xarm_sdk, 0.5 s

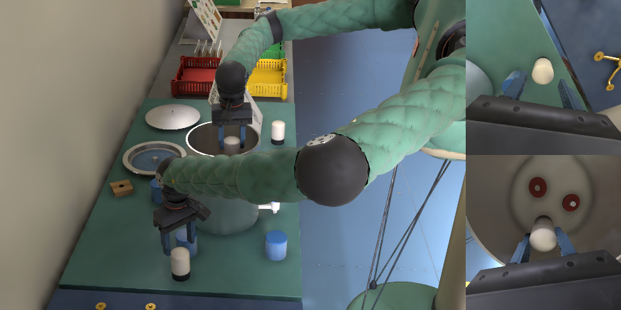R 645 17 216, -1 -1 -100, 99 14 -1, 47. L 756 335 105, 0 -1 -100, 71 70 0, 63. Base. Camera 551 1469 1058, 5 -85 -52, -100 -6 0
right.set_servo_cartesian([645.0, 17.3, 216.3, -179.5, 0.6, 97.9])
right.set_gripper_position(359)
left.set_servo_cartesian([756.3, 335.2, 104.9, -179.8, 0.2, 134.5])
left.set_gripper_position(485)
base.move(0.0, 0.0, 0.0)

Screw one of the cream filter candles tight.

right.set_servo_cartesian([644.8, 17.7, 214.7, -180.5, 0.2, 34.6])
right.set_gripper_position(282)
left.set_servo_cartesian([756.2, 335.2, 105.0, -179.8, 0.2, 134.5])
